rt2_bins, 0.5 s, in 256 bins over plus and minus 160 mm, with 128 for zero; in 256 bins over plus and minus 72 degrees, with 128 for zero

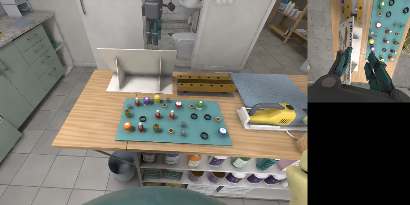R 832 -34 340, 2 0 -100, -95 30 -2, 46. Base. Camera 131 -4 627, 70 -3 -72, -4 -100 0

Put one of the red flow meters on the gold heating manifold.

0 27 91 104 128 128 77 149 128 128 128
